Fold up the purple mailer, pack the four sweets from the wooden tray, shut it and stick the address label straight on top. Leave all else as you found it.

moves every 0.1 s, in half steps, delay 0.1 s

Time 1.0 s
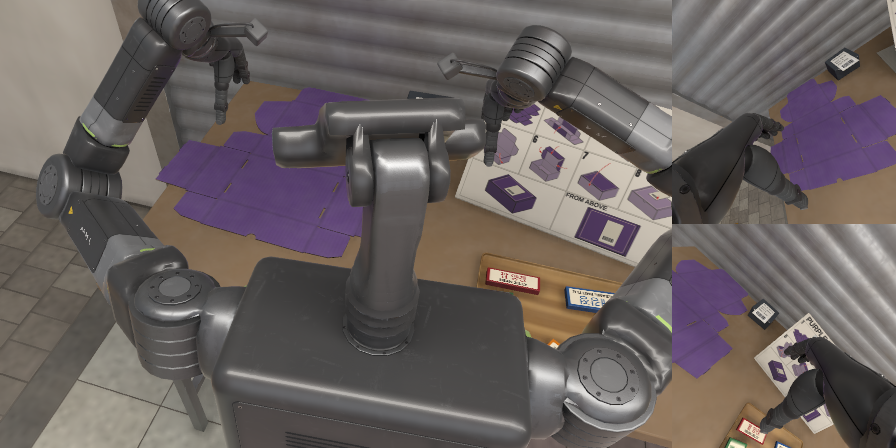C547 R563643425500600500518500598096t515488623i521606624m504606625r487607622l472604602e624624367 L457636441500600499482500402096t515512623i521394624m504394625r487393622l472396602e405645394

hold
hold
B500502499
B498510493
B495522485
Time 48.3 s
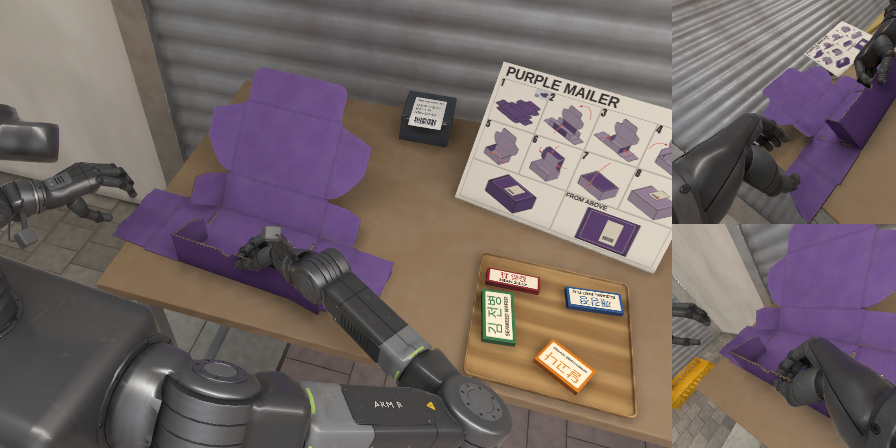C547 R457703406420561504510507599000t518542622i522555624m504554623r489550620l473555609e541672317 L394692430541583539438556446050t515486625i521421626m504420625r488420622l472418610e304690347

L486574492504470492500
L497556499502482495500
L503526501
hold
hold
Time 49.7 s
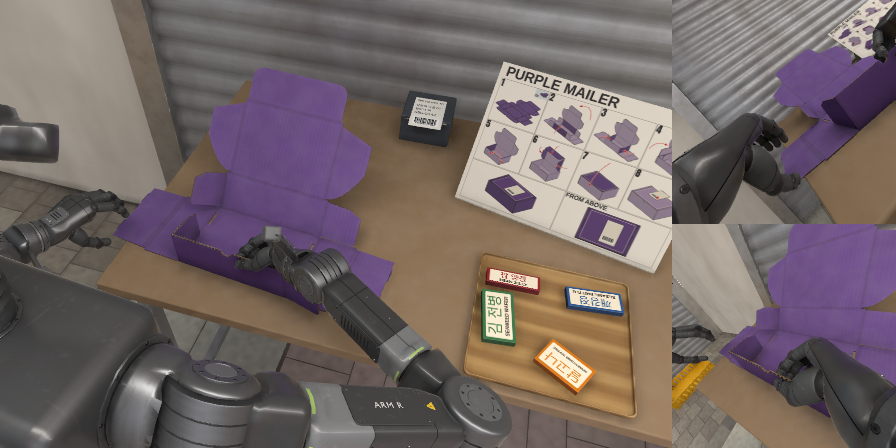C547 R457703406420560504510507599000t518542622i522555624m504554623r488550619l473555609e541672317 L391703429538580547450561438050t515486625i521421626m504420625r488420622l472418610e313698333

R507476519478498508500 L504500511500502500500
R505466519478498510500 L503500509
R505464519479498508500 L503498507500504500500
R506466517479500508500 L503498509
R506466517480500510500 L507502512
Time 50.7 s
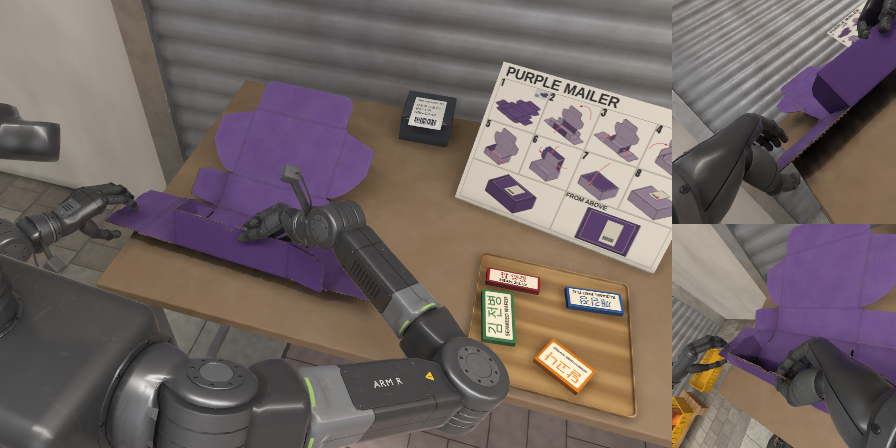C547 R459691411415551488508535593000t517542623i522555624m504554623r488551620l473555609e540666327 L394706437539580546449560439050t515486625i521421626m504420625r488420622l472418610e315701344

R498508494506500498500 L512494532500502500500
R496516489511500496500 L506480517500504500500
R493524481517500494500 L502470506500508500500
R492528479519500493500 L504472500500510500500
R492530479521500492500t497531483m500495498 L507474497500512500500
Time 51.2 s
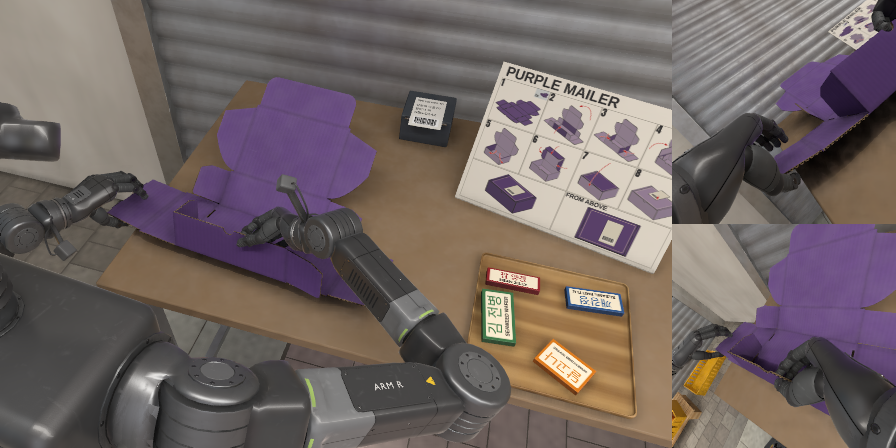C547 R458694409416554493509527596000t517542623i522555624m504554623r488551620l473555609e541668323 L397703443540580545447560441050t515486625i521421626m504420625r488420622l472418610e313698352

R493532481521498492500 L511476494500512500500t499499499
R494532483521498492500 L513476489500512500500t499499499
R494532483519500493500 L516474486500512500500
R496528489513500495500 L522460485500516500500
R498522494 L531448486500522500500e486470548
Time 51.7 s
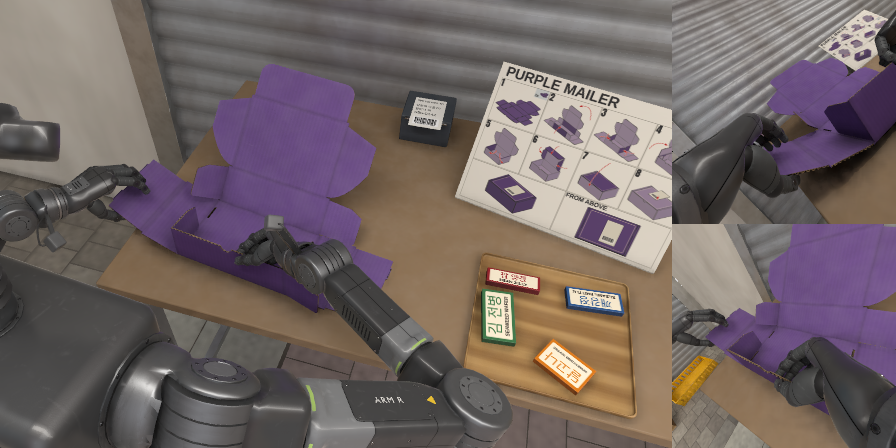C547 R457702406420560503510509599000t517542623i522555624m504554624r488552620l473555609e540672317 L400697440545580540441560446051t515487624i521421626m504420625r488420622l472418610e308693358

L539442485502524499500e491468557
L548444484502524499500t500498500e499472560
L552450480500524500500e507478559
L556454479499526498500e518486560
L560460478499526498500t500497501e527494556
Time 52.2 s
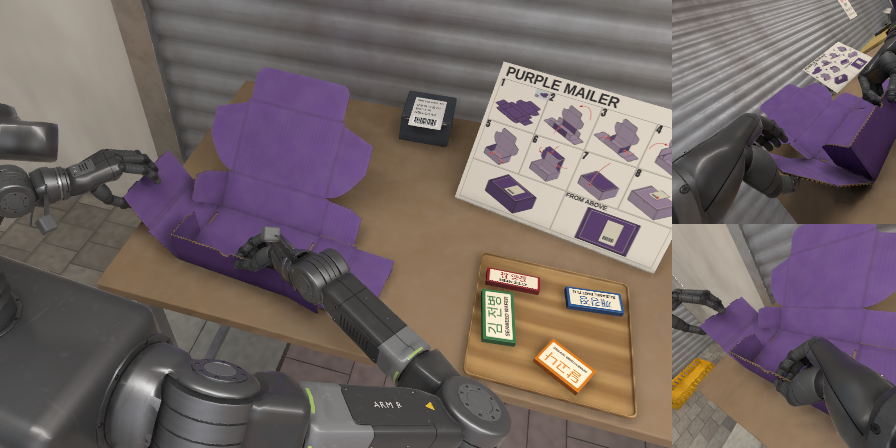C547 R457703406420560504510506599000t517542623i522554624m504554623r488551619l473555609e540672316 L411684436552579531431561460051t514487624i521421626m504420625r488420622l472418610e309687373

L564466476499524498500t501497501
L567472475499524498500
L565480474499524498500
L545488483500516500500
hold
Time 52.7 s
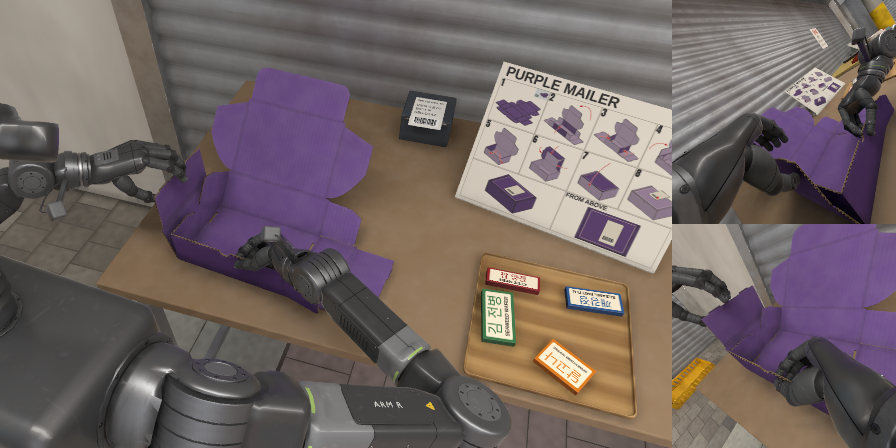C547 R457703406420560504510506599000t517542623i522554624m504554623r488551619l473555609e540673317 L426677429558579520425561475050t514485625i521421626m504420625r488420622l472418610e318688384

R501512497 Lt502498499
hold
hold
L520500497501498502500t500497500i500502500m500501500r500505500l500504499
L538504492500496504500t500493499i500504499m500502499r500506500l500506499
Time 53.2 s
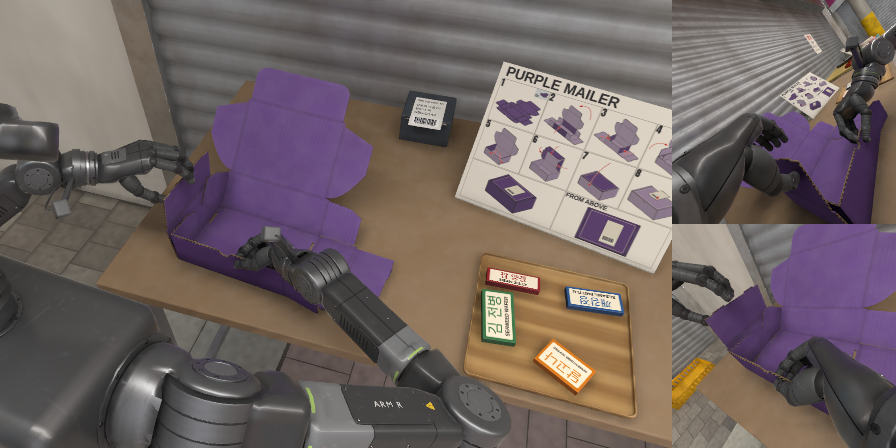C547 R457703406420560504510506599000t517542623i522554624m504554623r488551619l473555609e540672316 L428677429558579519425561475048t515484624i521421626m504421625r488422622l472420610e319688385

L547508489498496505500i500504499l500505500
L542514487496494506500t501492499i500504499m500503499r500501500l500501500
L537520486498494505500t501492500i500504500m500503500
L531524486498496507500t502491499r500502500l500502500
L516528492496496512500t502491499i500504500m500503500
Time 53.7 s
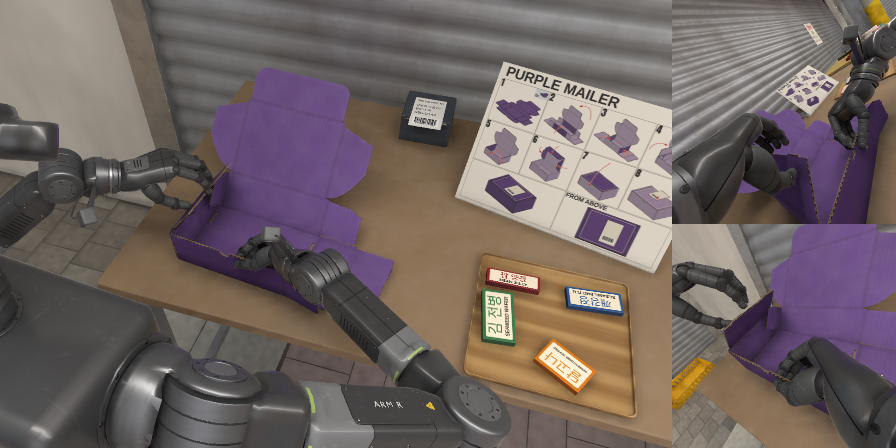C547 R457703406420560504510506599000t517542623i522554624m504554623r488551619l473555609e540672316 L437681426553582520423557471035t513476623i521428625m504425625r488426622l472424609e329694387

L499530498493494515500t502490499i500505500m500504500r500505500l500505500
Rt497531482i498480491m500494498 L488530502492494518500t502491499i500505499m500505500r500503500l500503500
L482530503492494518500t501493499i500506499m500505500
L475524495493494515500t500512503i500499501m500502501
L469520486496492512500t500519504i500497501m500498501r500497500l500497500
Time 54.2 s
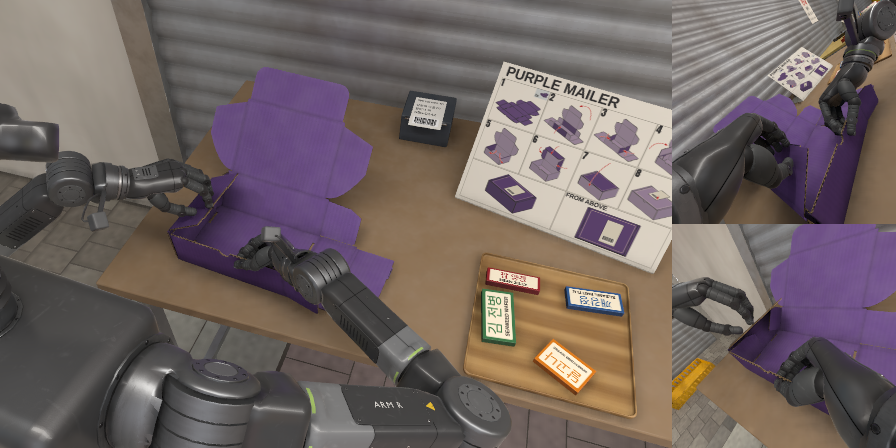C547 R457703406420560504510506599000t517542623i519554624m504554624r488551619l473555609e540673316 L434688425540590517418544464017t514462621i521429625m504431625r488430622l472428609e330693388

L470514481497492510500t501523504
L475508486498492507500t501516502i500499500m500499500r500499500l500499500
L481506490498492505500t502516501i500497500m500496500r500497500l500497500
L484506491497492503500t501504500i500499500m500498500r500498500l500498500
L486510492502490493500t500499499i500496499m500495500r500495500l500495500
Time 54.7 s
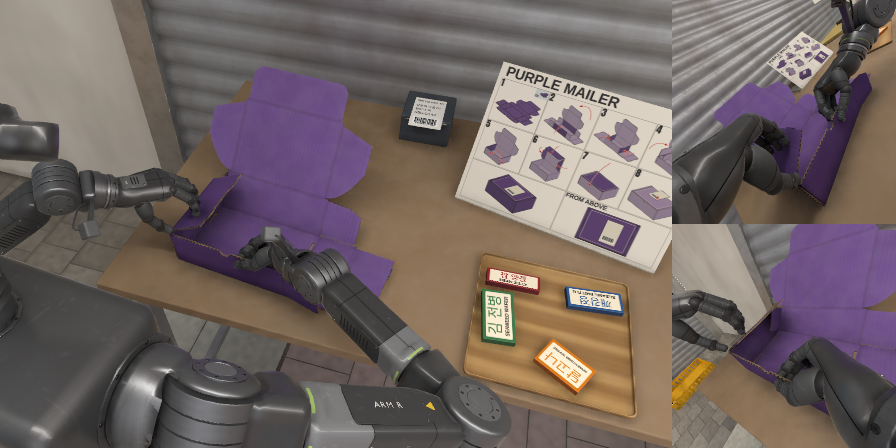C547 R457703406420560504510506599000t517542623i519554624m504554624r488551619l473555609e540673316 L428690422534592518418539458048t515488625i521425626m504426626r488426622l472424609e326693385

L487512494509488484500t500496499i501496499m500496500r500496500l500496500
L488516496513488478500t500499499i501494499m500495499r500495500l500495500
L489516498515488477500m500497500
L496518501516486475500
L501514504517486477500
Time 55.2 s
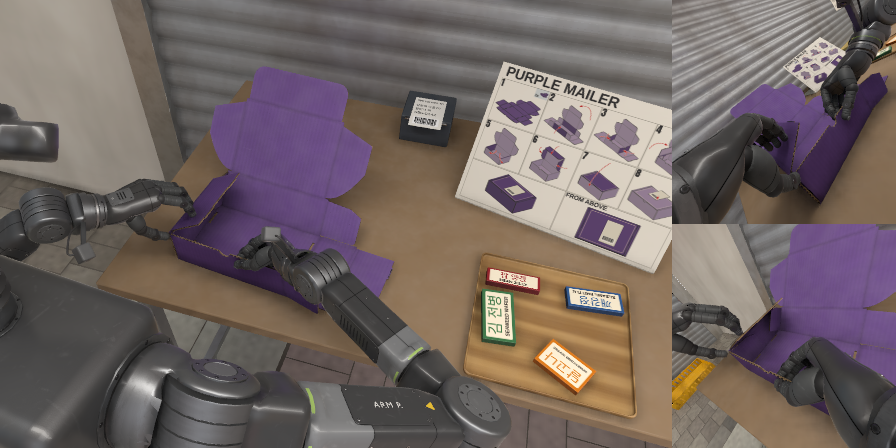C547 R457703406420560505510506599000t517542623i519554624m504554624r488551619l473555609e540672316 L425693421547583531431556454051t515485624i522418625m504421625r488420622l472418609e320699368

L504510505512490485500i500501501
Ri501481491m501494497 Li499502501
Lt499499501
Li500503500
Li500503500
R501510497 Li500501500r500502500l500502500
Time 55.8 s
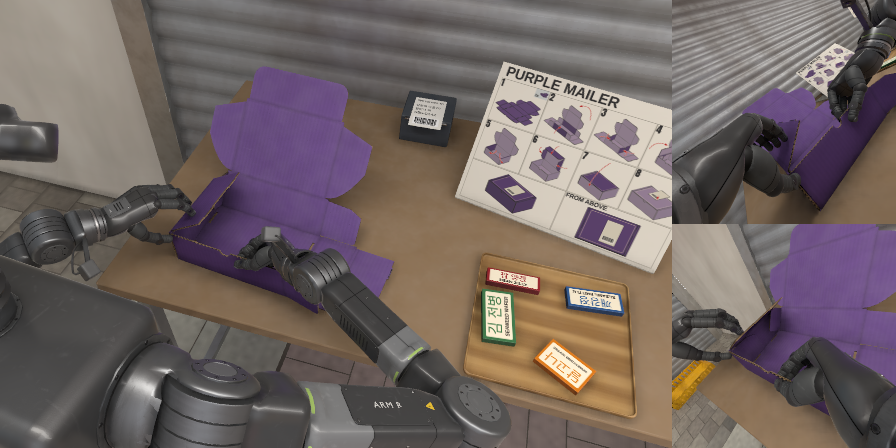C547 R457702406420560505510506599000t517542623i518555624m504554624r488551619l473555609e540673317 L426694422551578537437563455052t515487625i521419626m504421625r488420622l472418609e321702362

R501502497 Lt500494499i500503499m500502499r500505500l500505500
R501498497t498517493i501490496m500497499r500498499 Lt500492499i500504500
R501498497t501500500i500499500m500499500r500499500 Li500504500m500502500l500503500
Rt501499500i500501500m500501500r500501500l500501500 Lt500493499i500504500m500502500r500502500l500502500
Rt500499500i500501500m500502500r500502500l500502500 Lm500503500r500502500l500502500
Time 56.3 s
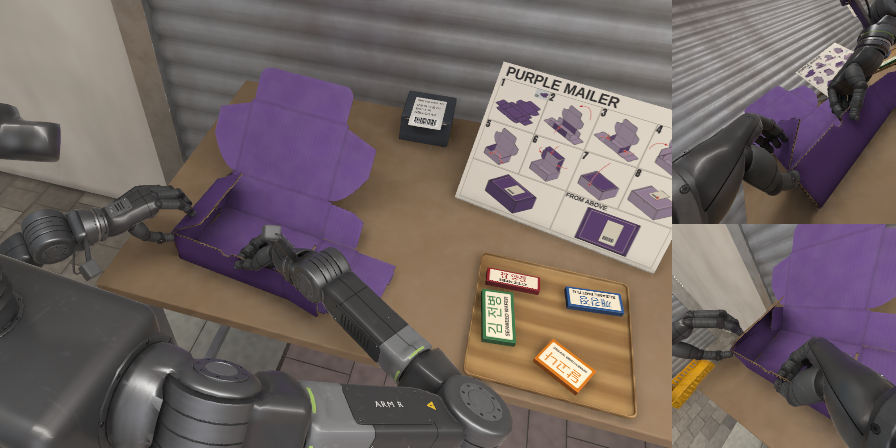C547 R457702405420560504510507599001t517539623i518556625m504554624r488551620l473556609e541672316 L426694422551578537437563454045t515482624i521421625m504423625r488425622l473423609e321702362

Rt500499499i500502500m500503500r500503500l500503500 Lt500496500r500503500l500503500
Rt500498499i500503500m500503500r500504500l500503500 Lt500498500
Rt499489500i500510500m500509501r500510501l499511500 L500500500t499499500r500502500l500502500
Rt499484501i501516500m500515501r500513501l499514501 Lm500501500r500502500l500502500
Rt499481502i502518501m500516501r500516502l498517501 Lt499500500
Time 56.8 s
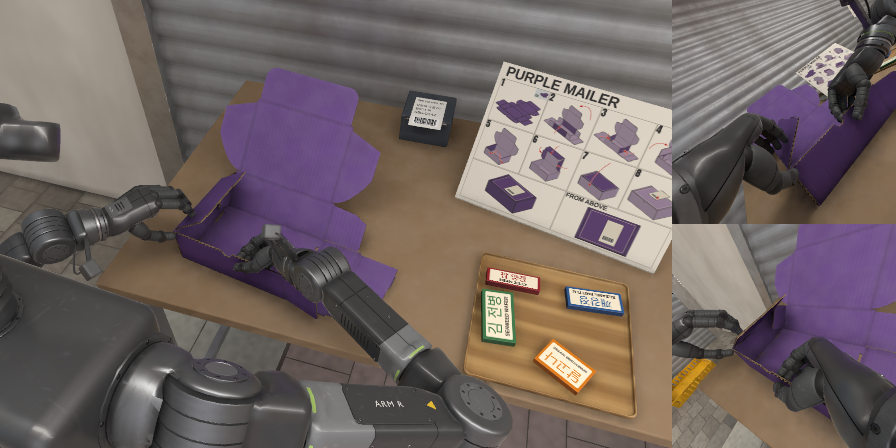C547 R457702405420560503510508599022t516529623i518567625m504565625r488562620l472567609e541672317 L426694422551578537437563455042t516480624i520422625m504426625r488429622l473427609e321702362

Rt499487501i502510501m500512501r500513501l501512500
Rr500510501
Rr500506500
Rl500501500 Lt500501500
hold
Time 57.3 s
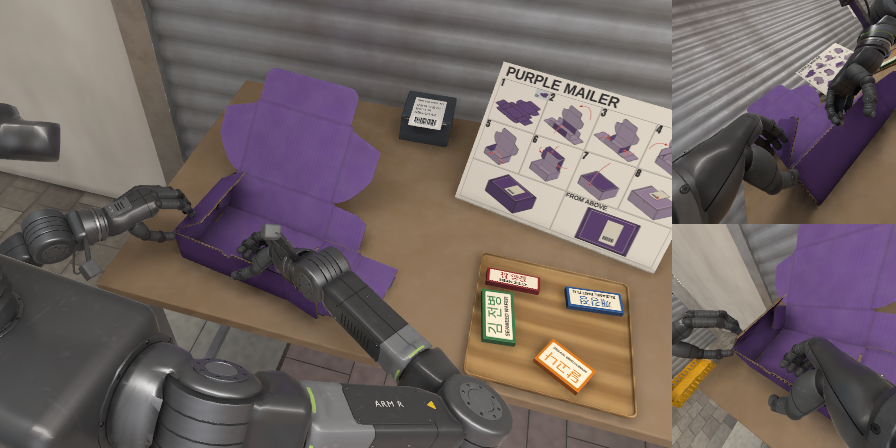C547 R457702405420560503510508599045t515517624i520577626m504577626r488577621l473579609e541672317 L426694422551578537437563455042t515481624i520422625m504426625r488430622l473428609e321702361

hold
hold
R501474502e507484506
R501432504
R508400521501502497500
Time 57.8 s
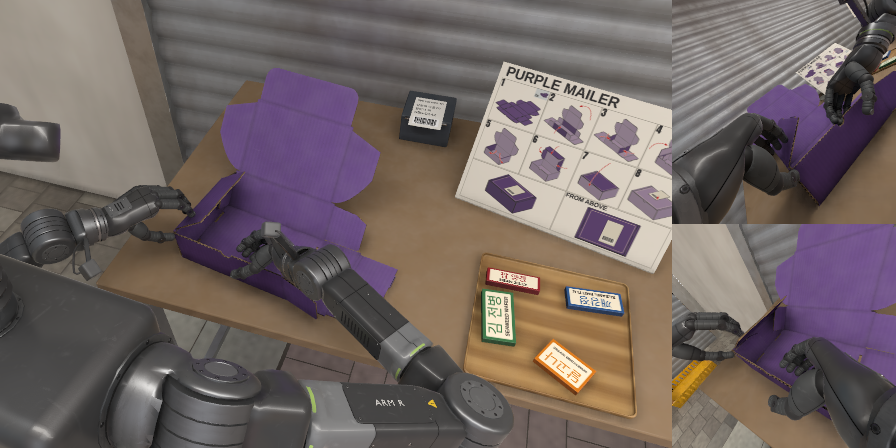C547 R457697406420560503510508599046t515516624i520577626m504577626r488578621l472580609e542669318 L426694422551578537437563455043t516482624i520422625m504426625r488430622l473428609e321702361

R517400545505504496500
R526412569508508493500
R531426584512512491500
R534434592514514491500
R535438594515514490500
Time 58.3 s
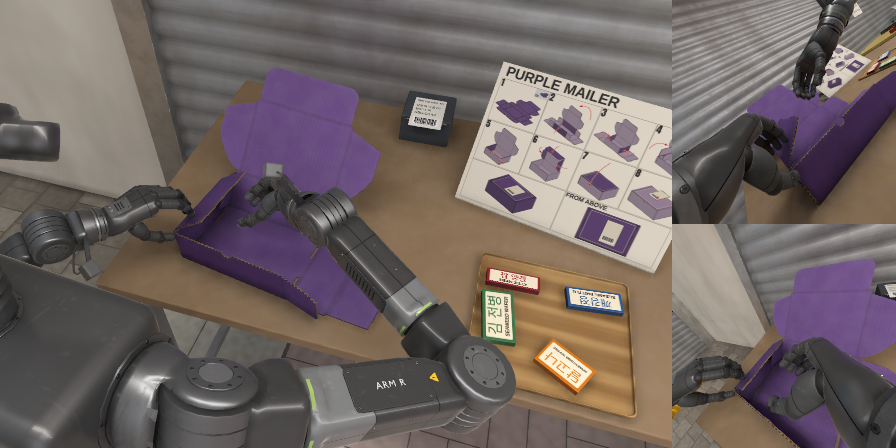C547 R463676422425564514518500598046t515516624i520577626m504577626r488578621l472580609e541663329 L426694422551578537437563455043t516482624i520422625m504426625r488430622l473428609e321702361

R535438594515514490500e485476557
R533438594514514491500e482472560
R532440593514514491500e479472559
R532440593514514491500
R535440594515514490500
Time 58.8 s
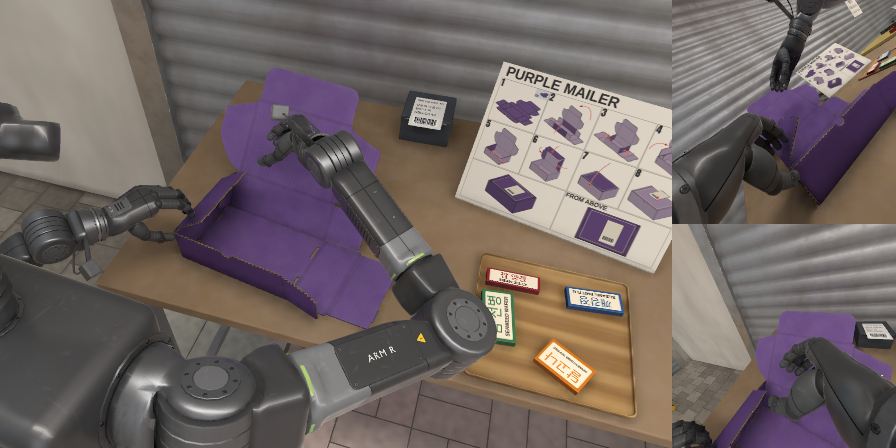C547 R472662446432568529528487595046t515516624i520577626m504577626r488578621l472580609e536657344 L426694422551578537437563455043t516482624i520422625m504426625r488430622l473428609e321702361

R535438594515516490500
R535442594514514491500
R536446597512512491500
R539466599509508495500
R540496602506506498500e448474560
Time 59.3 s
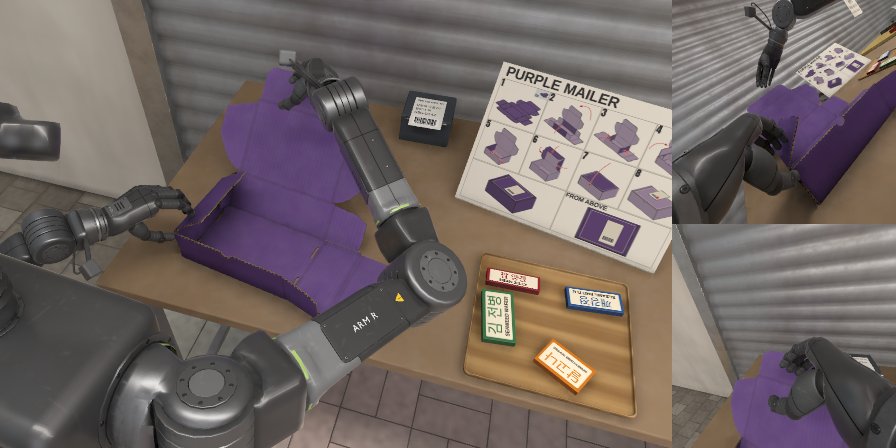C547 R481649471440568542535475590046t515516624i520577626m504577626r488578621l472580609e526650359 L426694422551578537437563454043t516482624i520422625m504426625r488430622l473428609e321702361

R541526600
R542548595
R525566557
R500580496 Lt499503500i500499500m500495500r500490500l500490500
R482558447 Lt499504500i501499500l500491500
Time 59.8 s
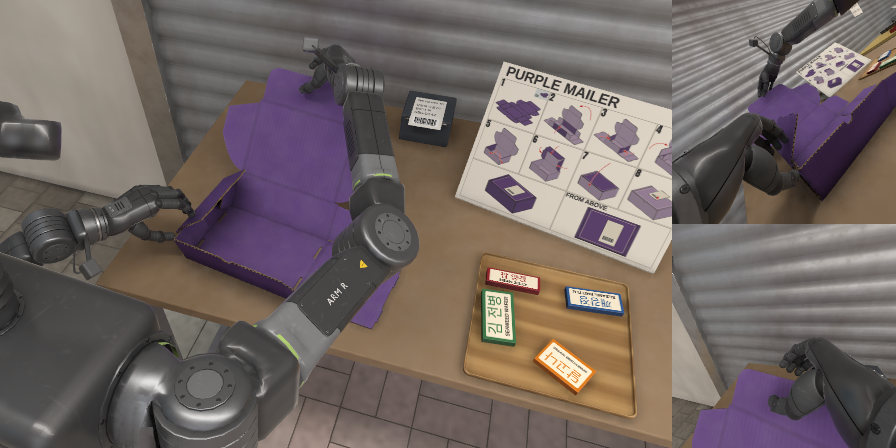C547 R487661488441568543536474590046t515516624i520577626m504577626r488578621l472580609e515651368 L426694423551578537437563454044t515482624i520422625m504425625r488427622l473425609e321702362

R475502426 Ll500493500
R472458425 Li501499500r500498500
R470446426e545488460
R467450423e541486461
R466452421
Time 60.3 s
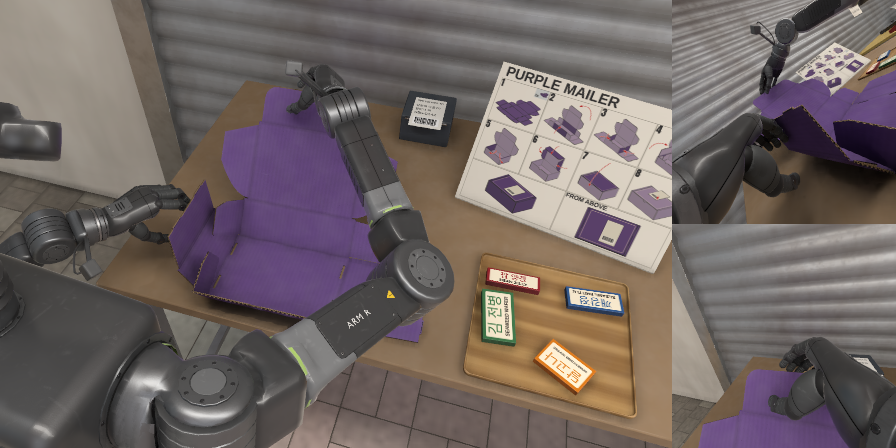C547 R480655470442568544537473589046t515516624i520577626m504577626r488578621l472580609e528653357 L426694422551578537437563455050t515486624i522421625m504421625r488420622l473418609e321702361

R467460418 Li499500500
R467466416
R466472414 L504500499500500504500
R464476413 L506502500496500512500
R466486421e522496468 L511506500493502522500
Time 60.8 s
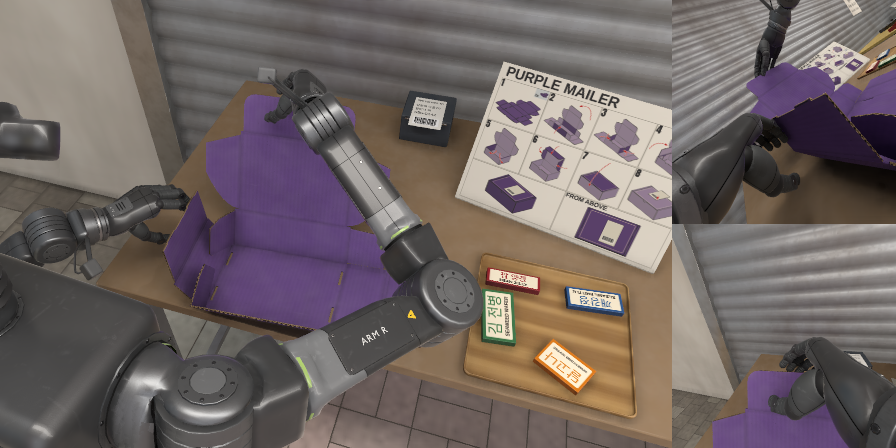C547 R472647450442568544537473589046t515516624i520577626m504577626r488578621l473580609e535653348 L426695422548580536435560454050t515486624i520421625m504421625r488420622l473418609e322702363

R476492441e517496477 L515508499490502525500
R482494458 L517510500491502527500i501499500
R485496465 L520510497493502526500
R487496471 L520510497495502525500
L518508496497500527500m500499501
